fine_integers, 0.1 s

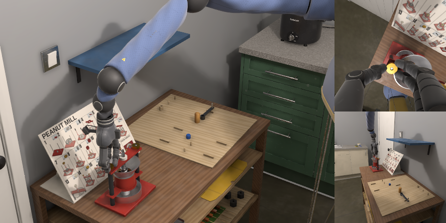R 947 -7 1008, 0 0 -100, -20 -98 0, 18, tips 0 -20 176, 15 20 178, -15 22 179. Base. Camera 715 1521 2129, 1 -86 -51, -100 0 -1
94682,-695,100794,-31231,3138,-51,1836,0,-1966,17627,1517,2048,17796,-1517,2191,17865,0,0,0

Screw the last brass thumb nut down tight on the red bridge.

94755,-716,100809,-29581,10493,-41,336,0,-626,17065,1517,1018,17414,-1517,824,17388,-1,-1,-1
